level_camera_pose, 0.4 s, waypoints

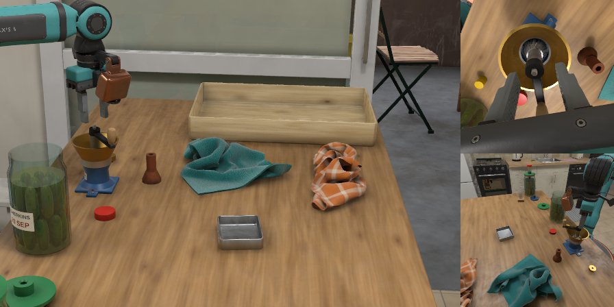R -310 588 1699, 0 100 0, 72 0 70, 44. Camera 767, 1 37 93, 100 -1 0
R423647675500600500572500570044

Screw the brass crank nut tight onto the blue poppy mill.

R423652697500600500507500600044
